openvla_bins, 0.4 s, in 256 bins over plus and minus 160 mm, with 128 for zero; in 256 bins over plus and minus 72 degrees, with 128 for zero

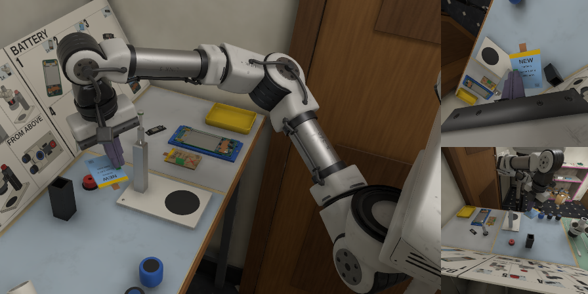R -197 24 822, 8 72 69, -84 42 -34, 0. Base. Camera 1577, 10 -79 -61

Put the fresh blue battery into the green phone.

198 95 123 123 169 159 0 128 128 128
